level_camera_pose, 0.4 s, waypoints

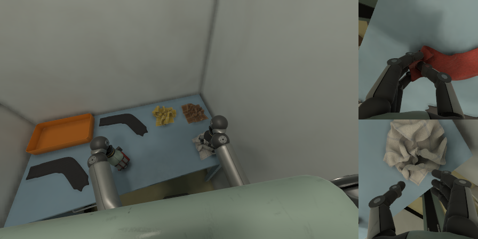R 176 720 329, -1 100 1, 90 1 -44, 57, tips 0 -38 145, 23 37 147, 0 37 147, -23 37 147. L -335 787 233, 14 99 -10, -82 17 55, 1, tips 0 6 145, 23 1 144, 0 -14 149, -23 1 144. Base. Head -9 54. Camera 1625, 0 81 58, 100 0 0
R544680332499600501590501456057t500500500i500500500m500500500r500500500 L416697308514599490418517555001t500500500i500500500m500500500r500500500 B500500500 E500500

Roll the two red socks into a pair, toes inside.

R544680332499600501590502456057 L420696305509599493419511557000t500490495i500501500m500513495r500501499
